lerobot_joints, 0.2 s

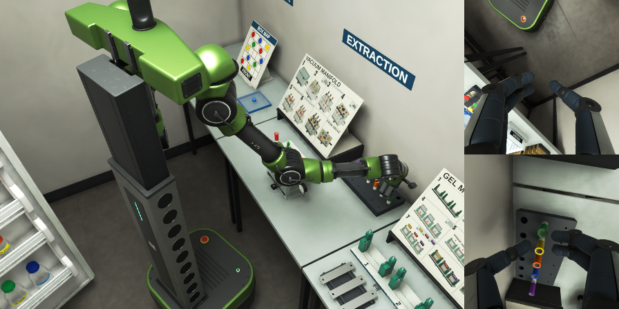R joints 42 29 62 33 -56 132, 592 -605 902, 12 -1 -99, -99 7 -12, 27, tips 0 -23 129, 12 22 131, -12 22 131. L joints 58 -16 128 -28 -95 -125, 202 481 946, 7 -12 -99, -50 86 -14, 22, tips 0 20 146, 12 -19 146, -12 -18 146. Torso joints 713. Base. Camera -482 -950 2148, 45 54 -71, 72 -69 -7
{"right_j1.pos": 42.2, "right_j2.pos": 29.2, "right_j3.pos": 62.1, "right_j4.pos": 32.7, "right_j5.pos": -56.0, "right_j6.pos": 132.1, "right_grip.pos": 22, "right_thumb_x.pos": 0.0, "right_thumb_y.pos": -22.9, "right_thumb_z.pos": 129.4, "right_index_x.pos": 11.5, "right_index_y.pos": 21.5, "right_index_z.pos": 131.0, "right_middle_x.pos": -11.5, "right_middle_y.pos": 21.6, "right_middle_z.pos": 131.0, "left_j1.pos": 58.2, "left_j2.pos": -15.7, "left_j3.pos": 127.7, "left_j4.pos": -28.0, "left_j5.pos": -94.9, "left_j6.pos": -124.8, "left_grip.pos": 18, "left_thumb_x.pos": 0.0, "left_thumb_y.pos": 20.4, "left_thumb_z.pos": 145.8, "left_index_x.pos": 11.5, "left_index_y.pos": -19.2, "left_index_z.pos": 146.2, "left_middle_x.pos": -11.5, "left_middle_y.pos": -18.5, "left_middle_z.pos": 146.4, "t1.pos": 712.9, "forward.pos": 0.0, "left.pos": 0.0, "turn_left.pos": 0.0}

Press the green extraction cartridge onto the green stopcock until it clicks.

{"right_j1.pos": 42.3, "right_j2.pos": 29.4, "right_j3.pos": 60.6, "right_j4.pos": 33.8, "right_j5.pos": -54.8, "right_j6.pos": 131.0, "right_grip.pos": 22, "right_thumb_x.pos": 0.0, "right_thumb_y.pos": -23.5, "right_thumb_z.pos": 129.3, "right_index_x.pos": 11.5, "right_index_y.pos": 21.6, "right_index_z.pos": 130.9, "right_middle_x.pos": -11.5, "right_middle_y.pos": 21.6, "right_middle_z.pos": 131.1, "left_j1.pos": 58.2, "left_j2.pos": -15.7, "left_j3.pos": 127.7, "left_j4.pos": -28.0, "left_j5.pos": -94.9, "left_j6.pos": -124.8, "left_grip.pos": 18, "left_thumb_x.pos": 0.0, "left_thumb_y.pos": 20.4, "left_thumb_z.pos": 145.8, "left_index_x.pos": 11.5, "left_index_y.pos": -19.3, "left_index_z.pos": 146.1, "left_middle_x.pos": -11.5, "left_middle_y.pos": -18.9, "left_middle_z.pos": 146.0, "t1.pos": 712.8, "forward.pos": 0.0, "left.pos": 0.0, "turn_left.pos": 0.0}
